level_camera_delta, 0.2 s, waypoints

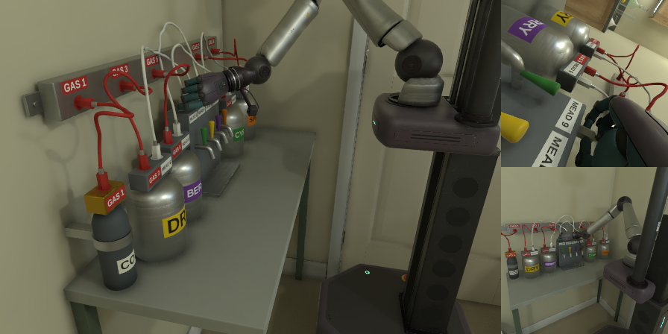R -188 251 953, -96 26 12, -12 0 -99, 1, tips 16 38 104, 20 62 110, 6 45 63, -10 43 56, -22 42 51. Base. Camera 508, 0 41 91, 100 0 0

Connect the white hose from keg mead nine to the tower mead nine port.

R501500499500500500503t500497501i499503499m500500500r500500500l500500500 B500501500
